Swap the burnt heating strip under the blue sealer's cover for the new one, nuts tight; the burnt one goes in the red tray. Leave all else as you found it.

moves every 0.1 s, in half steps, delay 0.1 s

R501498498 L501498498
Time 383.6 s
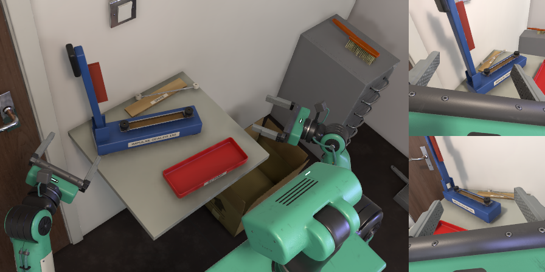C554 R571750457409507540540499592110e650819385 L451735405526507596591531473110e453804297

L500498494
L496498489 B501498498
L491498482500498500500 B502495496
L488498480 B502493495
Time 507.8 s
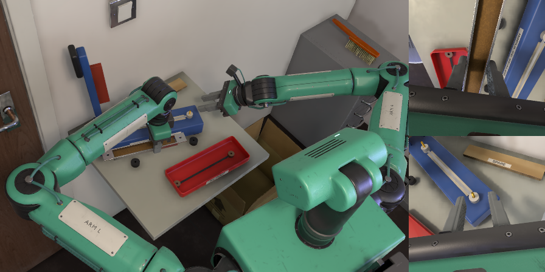C554 R532779483422561515519500598035e666725476 L500773438500600500463500593031e441721367

R535492497499462490500e520480492 L550506576
R535490494501460491500 L532514586
R539492492501460491500 L504526592
R538494494501460491500 L478534591
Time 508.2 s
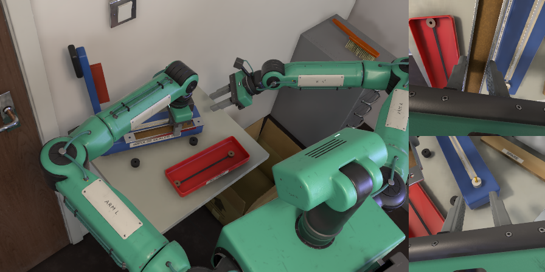C554 R540778484425566493490500600038e671721473 L512774456500600499463500593031e453721384

R532492495503464492500 L465536585
R527492496502472494503 L469538568
R515494496502484497500 L480536537
L491532511
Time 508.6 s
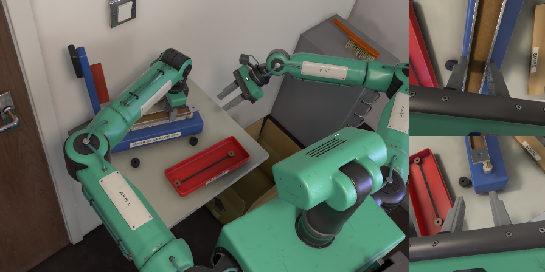C554 R548777484433570475465500594041e674724472 L507783475500600499463501593031e463726393

L494516498
hold
hold
L499498497
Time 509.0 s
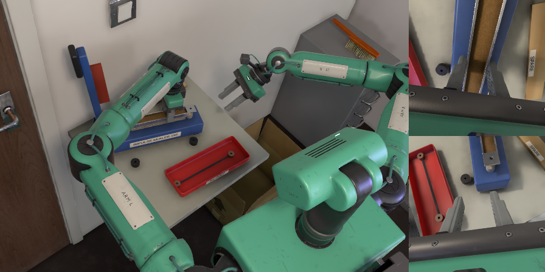C554 R548776483434571474463500593041e674724472 L506787477500600500463500593031e464729393

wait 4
L499498494
hold
hold
L499496497
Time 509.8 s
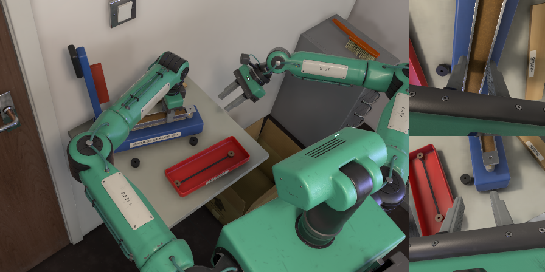C554 R548776483434571474463500593041e674724472 L505787476500600500463500593031e463729393

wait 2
L499500497
L498504496500502500500
L498508496
L499508497e503498502
L499508497e503498502
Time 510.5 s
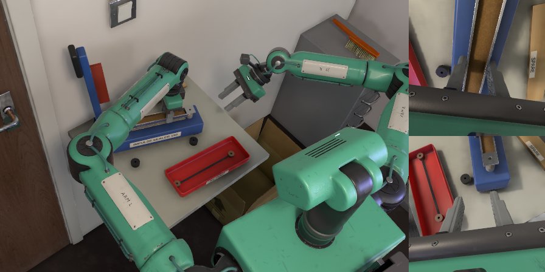C554 R548776483434571474463500593041e674724472 L505789476500600500464500593031e463730393

Re493496503 L499508497e503508502
L499508497
L498506499
L499508497
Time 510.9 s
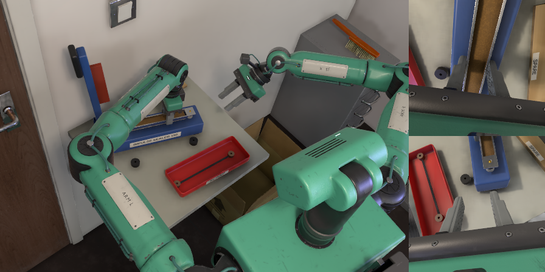C554 R548776483434571474463500593041e673724472 L505791476500600500463500593031e463730393

L499508497
hold
hold
L499498497500500500515
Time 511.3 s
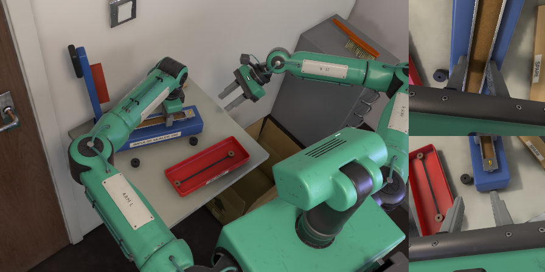C554 R548777483434571474463500593041e674724472 L505793476500600500463500593031e463731393

hold
hold
hold
hold
L499486497
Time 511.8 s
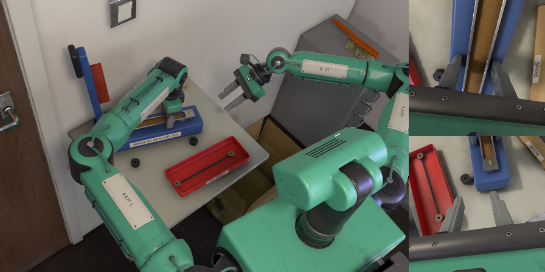C554 R548776483434571474463500593041e674724472 L505793476500600500463500593046e464731393

L499468497
L502448482
L508436459
R494498487502484494500 L515442433e467470471
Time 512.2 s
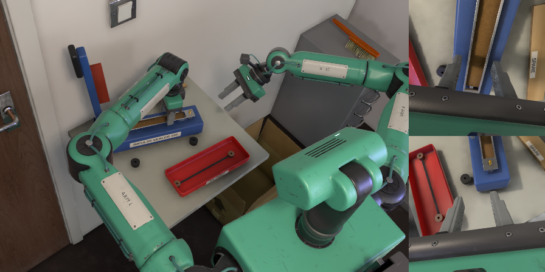C554 R548777483434571474463500593041e674724472 L505787475500600500463500593046e462728392

R488498478507464486500 L518460411e457474460
R484500473513452480500 L517472398
R483500472516448479500 L517476396
R486500471518446481500e420480523 L503476394498504503500
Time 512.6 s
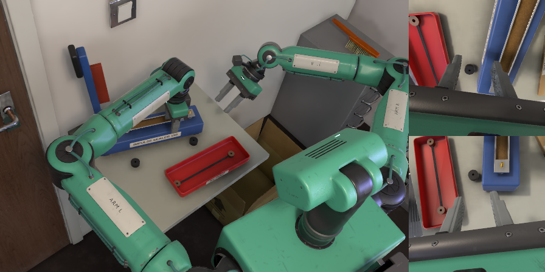C554 R546777480448578464442500582041e665722476 L509777457500600500463500593046e453722383

R486500474518446483500e420478519 L483476395496510507500
R485498476520446484500e421476515 L458480405494516508500
R485500476522446486500e421476510 L434486415495518511500
R484500477524446489500 L418488424496520514500
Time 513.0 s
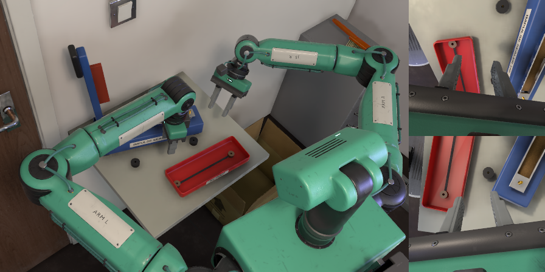C554 R543777474476588460414500551041e648717480 L506772436495600499470499595046e443719370

R483500479524446492500 L410492433494522516500
R482502481525444495500 L408492439494524516500e464486421
R481506482526444498500 L408492439496524517500
R479512484524446499500 L408490439498524518500
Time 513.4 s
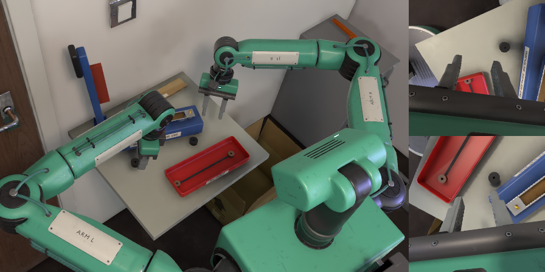C554 R539778470497596471401500510041e634713481 L486770421484599498486500599046e434716352

R477520484523446501497 L409490442498522518500
R476532486521444504497 L411492443501522517500
R472546488519444508500e462510499 L411492443501524517500
R473560489516450508500 L412490444501522517500
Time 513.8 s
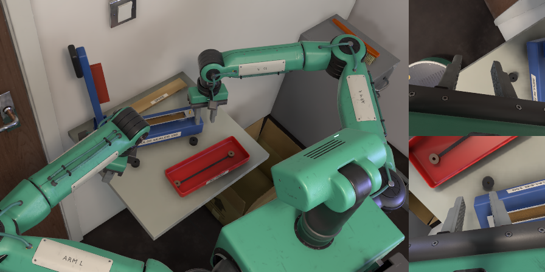C554 R534783467504599489406500467038e624712481 L466768408471596502504499600046e428716331

R477570492514456507500 L417490447502520516500
R486566496508472506500 L436492460501516513500
R496546499 L457494474502512508500e502498446
R502526501 L478496486501508506500e503498473
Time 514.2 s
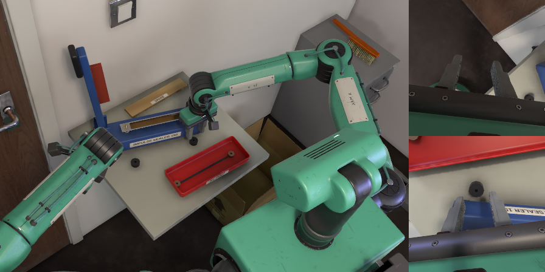C554 R528797465501600500421500439038e617718481 L447767397461592508520500598046e426718310

hold
R503500499500500500500
hold
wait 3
R504498501 L506496502
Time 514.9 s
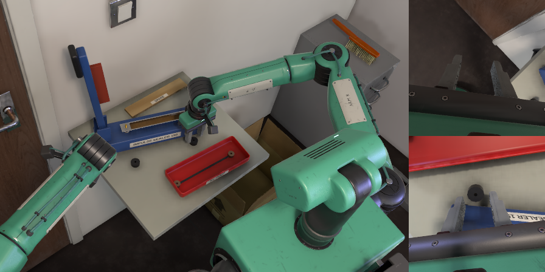C554 R528801465500600500421500439038e617720481 L444767395459591510523500597046e426718306

hold
R504498501
hold
hold
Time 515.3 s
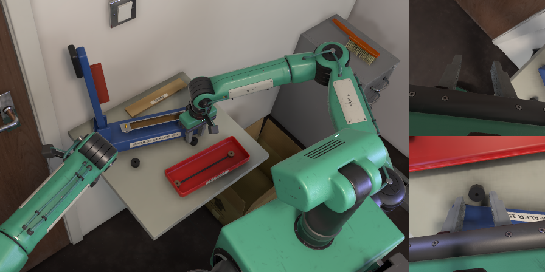C554 R529801466500600500421500439038e617720481 L445766395459591510523500597046e426717306

R503508499
R503518499
R501524498
R501524498
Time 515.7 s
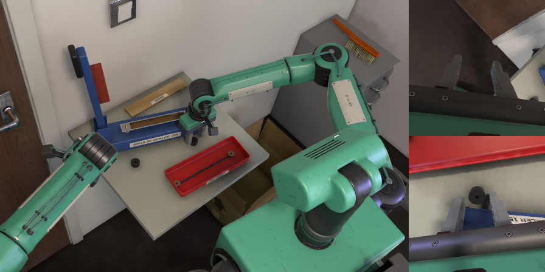C554 R529804465500600500421500439038e617721481 L445766395459591510523500597046e426717306

R503520499 L503498499
R503516499
R503510499
hold
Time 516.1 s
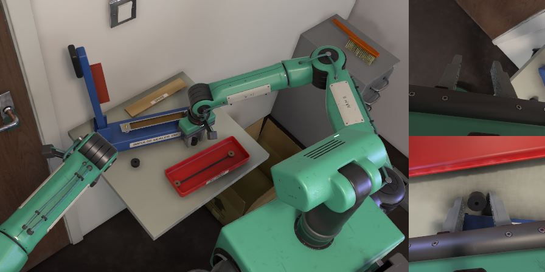C554 R529808465500600500421500439038e616724481 L445766395459591510523500597046e426717306

hold
R502496501502500501462
hold
R501498498
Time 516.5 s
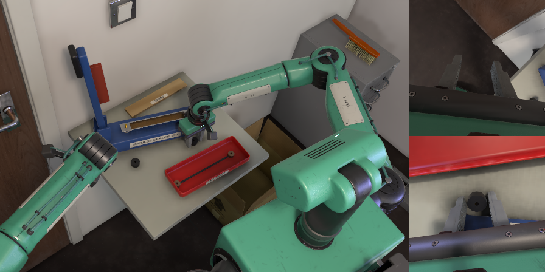C554 R529808466500600501421500439028e616724481 L445767395459591510523500597046e426717306

hold
hold
hold
R503480499
R503460499
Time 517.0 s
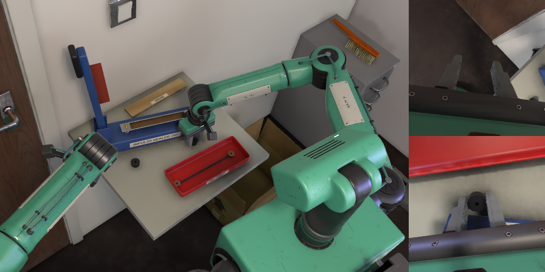C554 R528808465500600501421500439027e616724481 L445767395459591510523500597046e426717306

R503432499e504462498
R502412501498498499500
R493408517498492499500
R485420541500484500500
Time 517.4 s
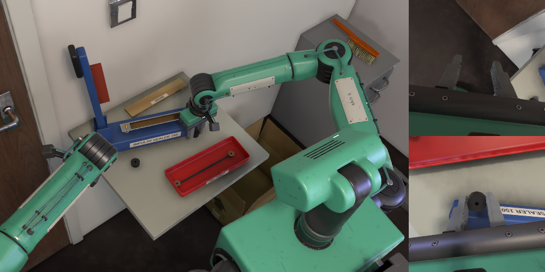C554 R528794466500600500421500438027e618716481 L445767395459591510523500597046e426718306

R474454564500476500500
R469486575500474500500
R474502564500478500500
R484504542502484501500
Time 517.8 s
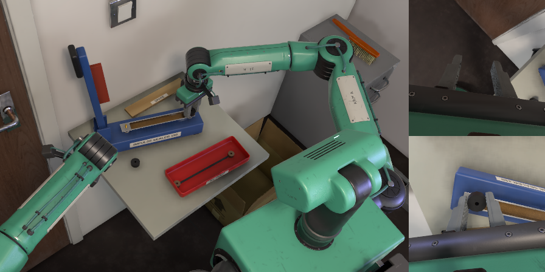C554 R523784479501600500432500426027e615714480 L445766395459591510523500597046e426718306

R494502520502492501500
hold
hold
hold
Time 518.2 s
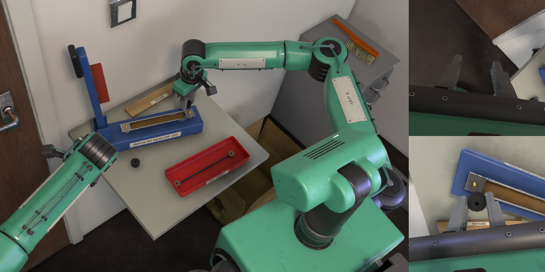C554 R520784485500600500438500421027e613715480 L445766395459591510523500597046e426718306

R513498492e504494501
R522500486
R519504486
R512508493
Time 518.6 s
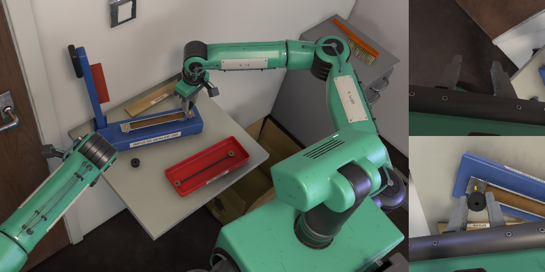C554 R522785483500600500438500422027e615714480 L445766395459591510523500597046e426717306

R506510499
R503510499
R503508499
R501508498
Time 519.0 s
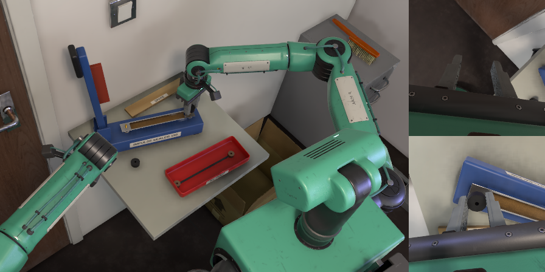C554 R524787482500600500438500422027e616715480 L445767395459591510523500597046e426718306

R501510498
R503508499
R503504499
hold
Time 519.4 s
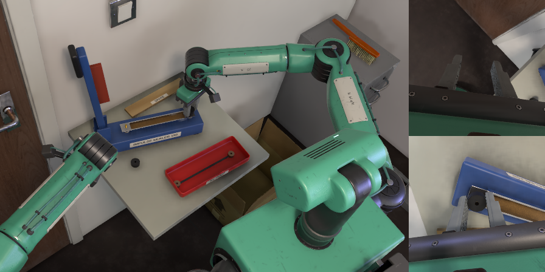C554 R523789482500600500438500422027e615716480 L445767395459591510523500597046e426718306

hold
R503500499501548503500
R503500499501598503500
R503500499500614500500e489492498
R501500498500616500500
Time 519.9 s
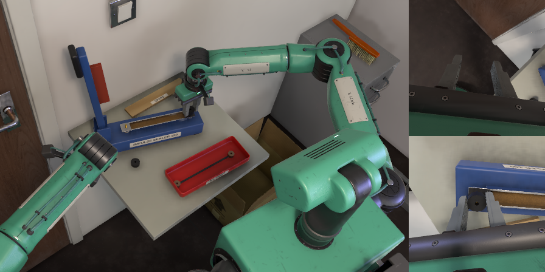C554 R523789482500600500414500449027e616716480 L445767395459591510523500597046e426718306

R501500498499616502500
R503500499499614502500e494492498
R503500499501616503500
R502500501502616501500
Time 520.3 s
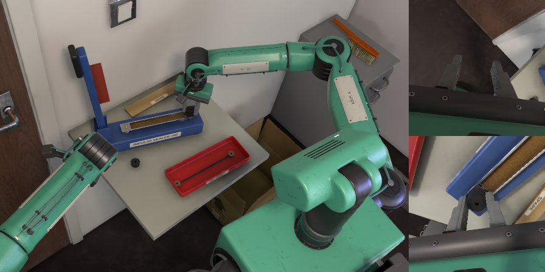C554 R523789482500600500406500535027e615713480 L445766395459591510523500597046e426717306

R502500501499614502500
R502500501501614503500e492490497
R502500501502616501500
R502500501502616501500
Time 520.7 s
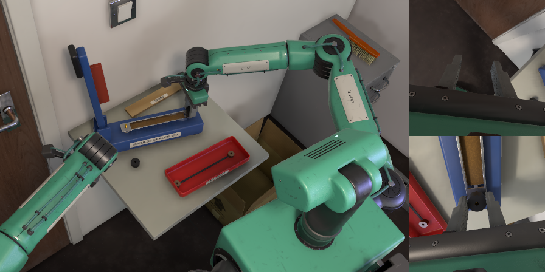C554 R523789482500600500468500595027e614711479 L445767395459591510523500597046e426718306

R502500501502616501500
R502500501502616501500e491486496
R502500501502614501500
R502500501500616500500
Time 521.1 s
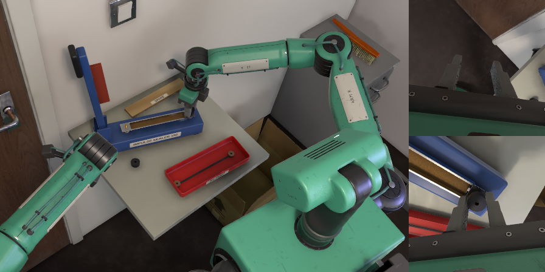C554 R523789482500600500553500585027e614708479 L445766395459591510523500597046e426717306

R502500501500616500500e492484494
R502500501502614501500
R502498501502614501500
R502498501500616500500
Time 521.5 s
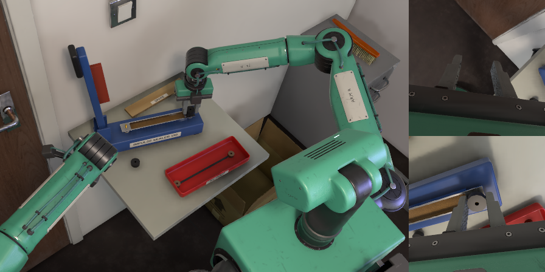C554 R523789483500600500599500512027e612704478 L445767395459591510523500597046e426718306

R502498501500616500500
R502498501502606501500e488480492
R502498501502566501500
hold
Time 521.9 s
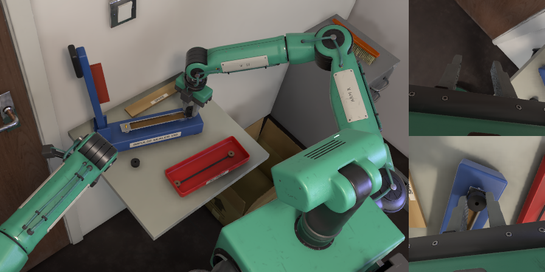C554 R523789483500600500574500433027e611701476 L445766395459591510523500597046e426717306

R502498501502504501500
hold
hold
R500500500500492500510
